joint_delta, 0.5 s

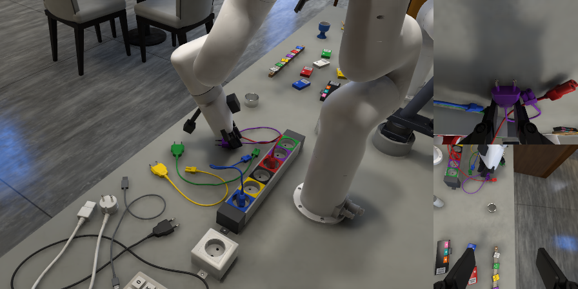R joints 28 -18 -1 135 34 44 -94, 441 -66 279, 15 52 -84, 97 9 23, 89. L joints 11 6 -15 147 22 52 17, 338 297 30, -37 -29 -88, 61 -79 0, 26. Camera -61 905 627, 45 -61 -65, -78 -63 4

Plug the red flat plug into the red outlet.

L511522514467507510507474
